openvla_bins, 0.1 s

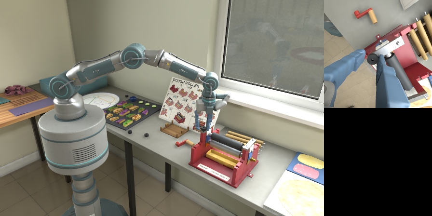R 226 100 1292, 0 90 43, 100 0 0, 34. Base. Camera 838, 0 -90 -43

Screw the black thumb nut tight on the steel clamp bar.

128 128 128 128 128 128 42 128 128 128
